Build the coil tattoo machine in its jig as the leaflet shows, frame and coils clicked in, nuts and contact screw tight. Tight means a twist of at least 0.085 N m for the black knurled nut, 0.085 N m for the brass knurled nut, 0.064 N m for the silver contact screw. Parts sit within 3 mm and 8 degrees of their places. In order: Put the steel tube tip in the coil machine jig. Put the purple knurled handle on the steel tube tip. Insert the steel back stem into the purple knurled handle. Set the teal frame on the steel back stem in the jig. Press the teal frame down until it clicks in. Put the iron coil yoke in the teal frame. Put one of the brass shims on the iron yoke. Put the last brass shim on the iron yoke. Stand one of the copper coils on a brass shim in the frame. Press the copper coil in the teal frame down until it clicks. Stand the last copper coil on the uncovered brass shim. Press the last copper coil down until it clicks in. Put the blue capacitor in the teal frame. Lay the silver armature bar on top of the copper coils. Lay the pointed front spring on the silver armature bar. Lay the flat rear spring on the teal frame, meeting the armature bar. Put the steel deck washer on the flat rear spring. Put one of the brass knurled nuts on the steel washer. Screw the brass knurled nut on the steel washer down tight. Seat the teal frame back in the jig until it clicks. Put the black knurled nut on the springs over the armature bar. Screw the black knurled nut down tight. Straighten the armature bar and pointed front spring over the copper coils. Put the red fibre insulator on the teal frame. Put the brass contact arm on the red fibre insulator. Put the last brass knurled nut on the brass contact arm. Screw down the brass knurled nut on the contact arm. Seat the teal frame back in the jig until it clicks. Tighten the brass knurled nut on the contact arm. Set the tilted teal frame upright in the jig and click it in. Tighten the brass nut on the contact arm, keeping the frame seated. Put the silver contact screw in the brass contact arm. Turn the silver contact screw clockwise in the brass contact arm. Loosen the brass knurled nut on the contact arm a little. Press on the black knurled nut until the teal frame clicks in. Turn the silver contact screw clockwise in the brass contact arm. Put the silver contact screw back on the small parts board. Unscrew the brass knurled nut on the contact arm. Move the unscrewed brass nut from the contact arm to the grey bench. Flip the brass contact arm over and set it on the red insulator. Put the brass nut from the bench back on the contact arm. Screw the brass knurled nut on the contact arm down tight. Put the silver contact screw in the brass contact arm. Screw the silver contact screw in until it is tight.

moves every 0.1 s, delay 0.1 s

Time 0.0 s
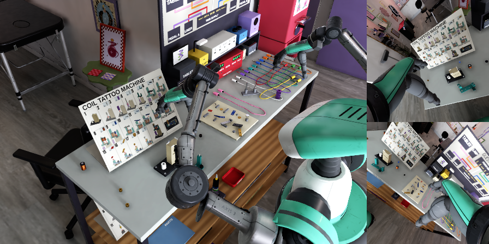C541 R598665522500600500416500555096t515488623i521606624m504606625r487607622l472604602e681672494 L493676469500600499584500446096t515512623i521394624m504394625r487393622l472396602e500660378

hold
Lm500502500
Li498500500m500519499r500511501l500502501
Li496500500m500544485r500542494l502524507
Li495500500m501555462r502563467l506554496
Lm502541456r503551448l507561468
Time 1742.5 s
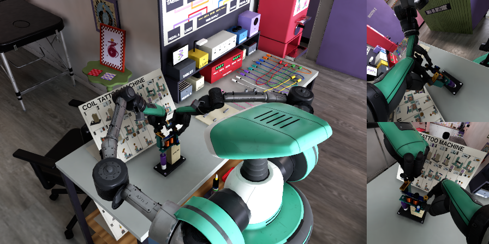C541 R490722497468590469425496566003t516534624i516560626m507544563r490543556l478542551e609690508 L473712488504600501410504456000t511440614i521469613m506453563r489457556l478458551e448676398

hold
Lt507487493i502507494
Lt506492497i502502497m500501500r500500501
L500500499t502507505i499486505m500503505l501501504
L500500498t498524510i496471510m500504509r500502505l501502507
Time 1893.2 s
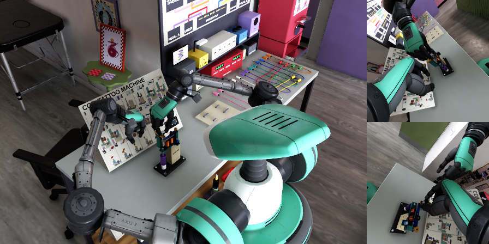C541 R477709483497600497420496440006t516532625i516562626m506544572r490541564l479541557e575688513 L455702467500600499440499420012t515472624i515434626m507457574r490459566l479461559e438671368

Rt493499500i505502500
Rt488503500i510497500
Rt487506500i511494500
Rt493507499i507493499
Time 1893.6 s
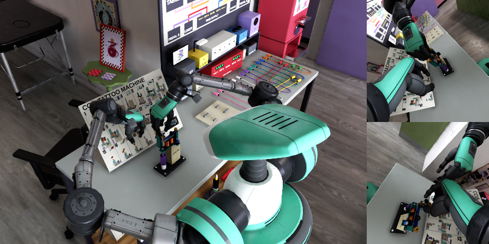C541 R477709483497600497420496440008t507530625i523563626m506544572r490541564l479541557e575688513 L455702467500600499440499420012t515472624i515434626m507457574r490459566l479461559e438671368

Rt500508499i501493499
Rt506509499i496492498
Rt507509499i495491498
Rt507504500i496495499
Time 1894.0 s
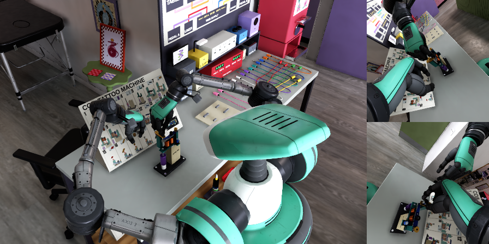C541 R477709483497600497420496440000t504539624i526555625m506544572r490541564l479541557e575688513 L455702467500600499440499420012t515472624i515434626m507457574r490459566l479461559e438671368

Rt507504499
Rt508504499i497495498
Rt508504498i496495497
Rt509505498i496495497
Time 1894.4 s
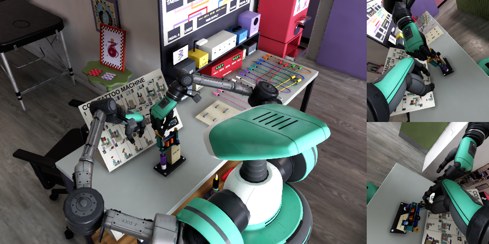C541 R477709483497600497420496440000t507537625i523557626m506544572r490541564l479541557e575688513 L455702467500600499440499420012t515472624i515434626m507457574r490459566l479461559e438671368

Rt509506498i495494497
Rt508507498
Rt507508498i497493498
Rt506508497
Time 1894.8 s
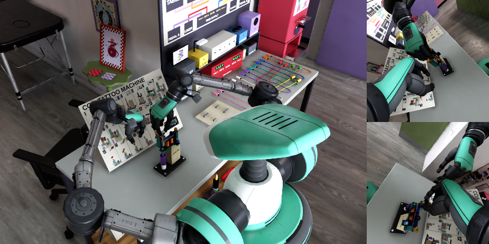C541 R477709483497600497420496440003t512534625i517559626m506544572r490541564l479541557e575688513 L455702467500600499440499420012t515472624i515434626m507457574r490459566l479461559e438671368

Rt503498500i498502500
Rt502495500i499505500
hold
Rt496497500i504503500
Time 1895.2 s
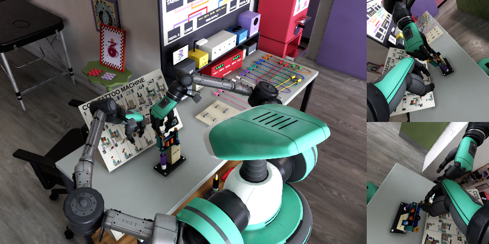C541 R477709483497600497420496440008t516531625i515562626m506544572r490541564l479541557e575688513 L455702467500600499440499420012t515472624i515434626m507457574r490459566l479461559e438671368

Rt490501500i509499500
Rt487505500i512495500
Rt490507500i509494500
Rt497508499i503493499
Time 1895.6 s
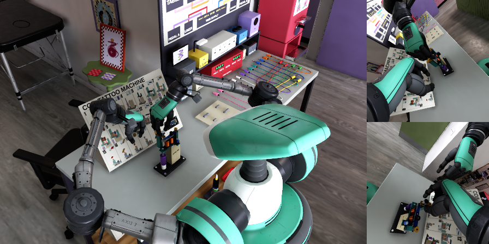C541 R477709483497600497420496440004t503533625i527560626m506544572r490541564l479541557e575688513 L455702467500600499440499420012t515472624i515434626m507457574r490459566l479461559e438671368

Rt504509499i498492498
Rt507509499i495491498
Rt508505500i496494499
Ri496495499
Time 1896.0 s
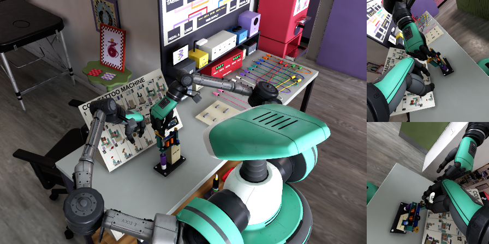C541 R477709483497600497420496440000t505539624i525555626m506544572r490541564l479541557e575688513 L455702467500600499440499420012t515472624i515434626m507457574r490459566l479461559e438671368

Rt507504499i496496498
Rt507504498
Rt508505498i496495497
Rt509506498i496494497
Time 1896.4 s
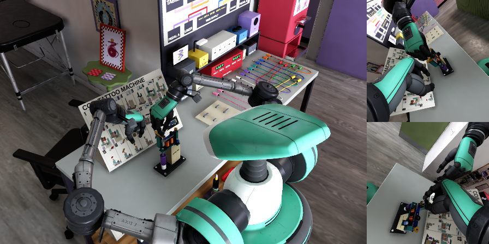C541 R477709483497600497420496440000t507536624i522557626m506544572r490541564l479541557e575688513 L455702467500600499440499420012t515472624i515434626m507457574r490459566l479461559e438671368

Rt509506498i496494498
Rt508507498i496493498
Rt507508498
Rt503499500i498501500
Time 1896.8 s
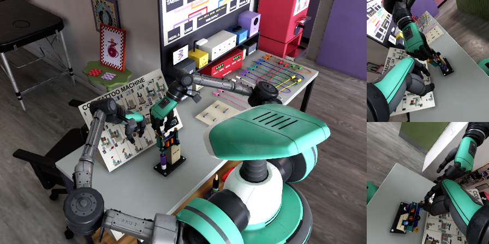C541 R477709483497600497420496440003t514534625i516560626m506544572r490541564l479541557e575688513 L455702467500600499440499420012t515472624i515434626m507457574r490459566l479461559e438671368

Rt502497500i500504500
Rt501495500i499505500
Rt498497500i502504500
Rt492499500i507501500
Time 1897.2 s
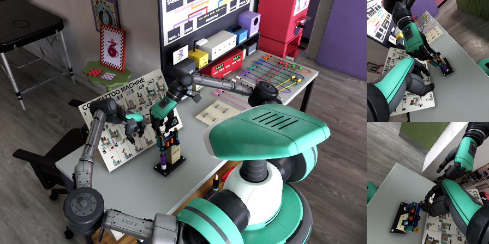C541 R477709483497600497420496440009t516530625i515563626m506544572r490541564l479541557e575688513 L455702467500600499440499420012t515472624i515434626m507457574r490459566l479461559e438671368

Rt488504500i511497500
Rt488506500i511494500
Rt494507499i506493499
Rt501508499i499492499
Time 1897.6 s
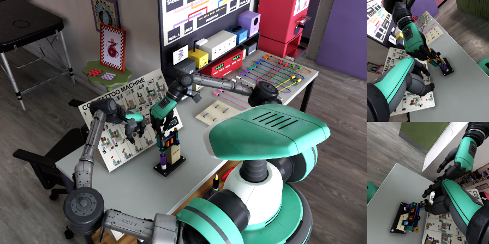C541 R477709483497600497420496440004t503533625i528560626m506544572r490541564l479541557e575688513 L455702467500600499440499420012t515472624i515434626m507457574r490459566l479461559e438671368

Rt506509499i495491498
Rt507508499i495492498
Rt507504500i497495499
Rt507504499i497496498
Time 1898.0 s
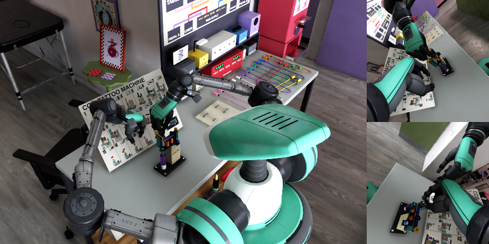C541 R477709483497600497420496440000t504539624i525555626m506544572r490541564l479541557e575688513 L455702467500600499440499420012t515472624i515434626m507457574r490459566l479461559e438671368

R500500500t508504499i496496498
Rt509504498i496495497
Rt509505498i496494497
Rt509506498i496494498
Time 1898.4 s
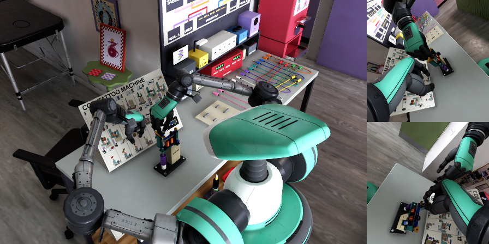C541 R477709483497600497420496440000t508536624i521558626m506544572r490541564l479541557e575688513 L455702467500600499440499420012t515472624i515434626m507457574r490459566l479461559e438671368

Rt508507498i496493498
Rt507508498
Rt506508497
Rt503498500i499502500
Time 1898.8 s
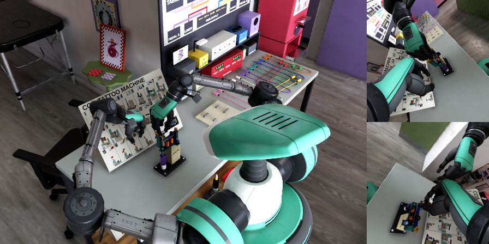C541 R477709483497600497420496440003t514534625i516560626m506544572r490541564l479541557e575688513 L455702467500600499440499420012t515472624i515434626m507457574r490459566l479461559e438671368

Rt502495500i499505500
Rt500496500i500505500
Rt495498500i505503500
Rt489502500i510499500
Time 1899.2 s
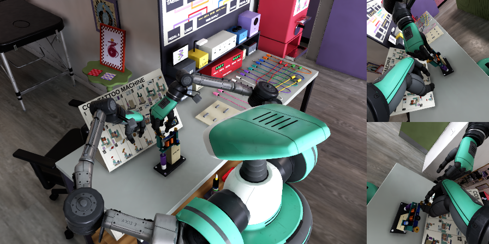C541 R477709483497600497420496440009t515530625i516564626m506544572r490541564l479541557e575688513 L455702467500600499440499420012t515472624i515434626m507457574r490459566l479461559e438671368

Rt487505500i511495500
Rt491507499i508493499
Rt499508500i502493499
Rt505509499i497492498
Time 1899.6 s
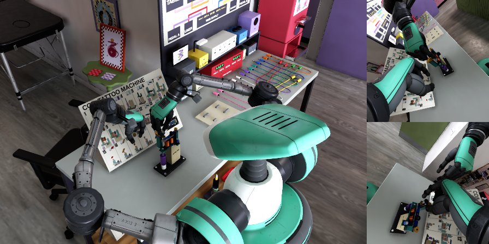C541 R477709483497600497420496440002t502535624i528559626m506544572r490541564l479541557e575688513 L455702467500600499440499420012t515472624i515434626m507457574r490459566l479461559e438671368

Rt508509499i495491498
Rt507505500i496495499
Rt507504500
Rt508504499i497495498
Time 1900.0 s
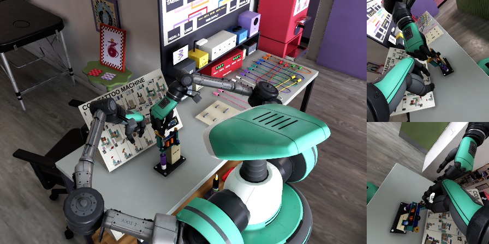C541 R477709483497600497420496440000t505538625i525556626m506544572r490541564l479541557e575688513 L455702467500600499440499420012t515472624i515434626m507457574r490459566l479461559e438671368

Rt508504498i496495497
Rt509505498i496495497
Rt509506498i495495498
Rt509507498i496494498
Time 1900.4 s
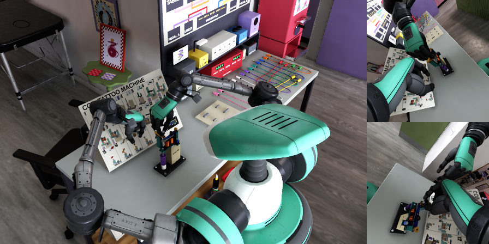C541 R477709483497600497420496440001t509535625i521558626m506544572r490541564l479541557e575688513 L455702467500600499440499420012t515472624i515434626m507457574r490459566l479461559e438671368

Ri497493498
Rt507508497
Rt503499500i498501500
Rt503496500i499504500
